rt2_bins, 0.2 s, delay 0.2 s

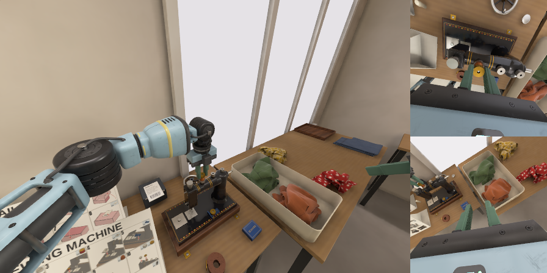R 376 -409 1249, 66 17 -73, 24 -97 -1, 30. L 556 22 1066, 0 0 -100, 56 -83 0, 23. Base. Camera 115 2 1465, 89 2 -45, 2 -100 0

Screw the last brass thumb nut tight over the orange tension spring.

0 128 128 128 128 128 128 186 128 128 128 128 128 43 213 128 128 128
